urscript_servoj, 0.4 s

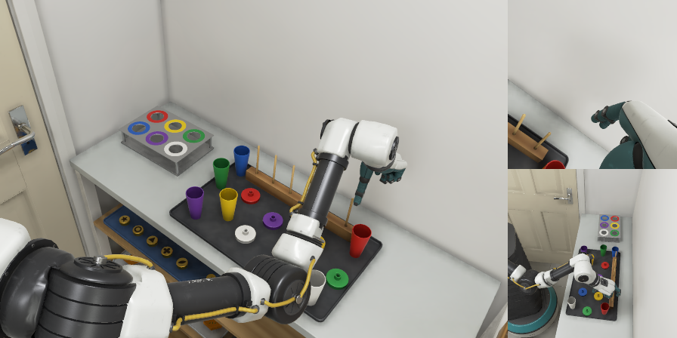R joints 45 35 78 22 -88 11, 573 -510 1095, 0 1 -100, 93 -36 0, 96, tips 15 -12 123, 24 105 124, 6 106 125, -10 40 66, -22 39 60. Torso joints 416. Base. Camera -226 -435 1815, 72 17 -67, 28 -96 5
servoj([0.7800, 0.6129, 1.3698, 0.3894, -1.5424, 0.1904])
rq_move(0)
set_thumb([0.015, -0.012, 0.123])
set_index([0.024, 0.105, 0.124])
set_middle([0.006, 0.106, 0.125])
set_ring([-0.010, 0.040, 0.066])
set_little([-0.022, 0.039, 0.060])
set_torso([0.416])
set_base([0.000, 0.000, 0.0000])

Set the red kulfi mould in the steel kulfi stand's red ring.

servoj([0.7909, 0.6183, 1.3288, 0.3738, -1.5176, 0.1860])
set_middle([0.005, 0.106, 0.125])
set_ring([-0.010, 0.040, 0.067])
